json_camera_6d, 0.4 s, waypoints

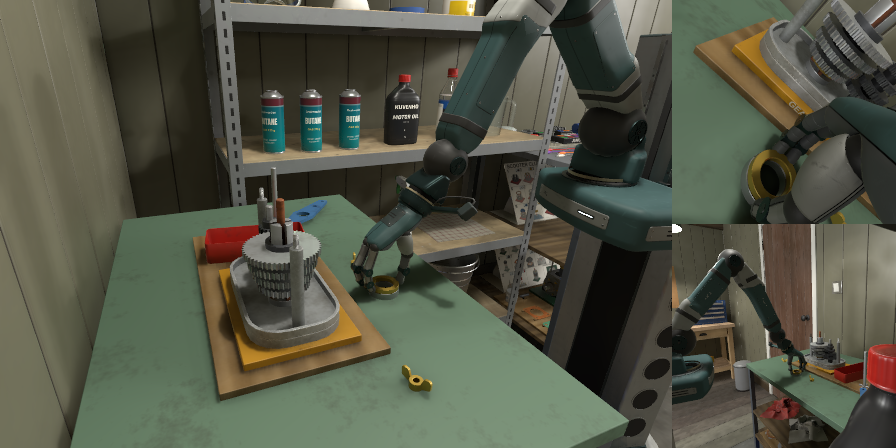R 88 102 726, -1 92 38, -93 13 -34, 46, tips 15 16 124, 24 77 125, 7 77 125. Camera 1176, 1 -92 -38
{"arm": {"position": [0.088, 0.102, 0.726], "rotation": [0.366, 0.359, -0.859, -0.931, 0.132, -0.341], "gripper": 0.046, "thumb": [0.015, 0.016, 0.124], "index": [0.024, 0.077, 0.125], "middle": [0.007, 0.077, 0.125]}}

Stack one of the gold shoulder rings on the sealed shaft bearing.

{"arm": {"position": [0.088, 0.101, 0.725], "rotation": [0.365, 0.360, -0.858, -0.931, 0.132, -0.341], "gripper": 0.048, "thumb": [0.015, 0.014, 0.124], "index": [0.024, 0.079, 0.125], "middle": [0.007, 0.079, 0.125]}}
